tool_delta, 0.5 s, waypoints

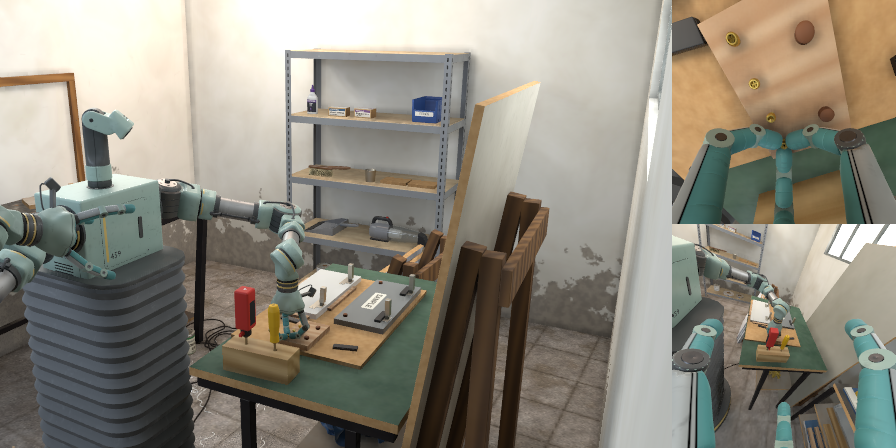R -455 397 1212, 61 29 74, 73 17 -67, 142, tips 0 -82 147, 71 41 147, -71 41 147. L -126 830 1615, 0 100 0, 96 0 -29, 6, tips 0 11 132, 9 -5 132, -10 -6 132. Base. Camera 859, 0 29 96, 100 -1 0

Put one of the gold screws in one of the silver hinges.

R500500500500500500500 L505499409500500500498t500500500i499500500m501501500 B500500500
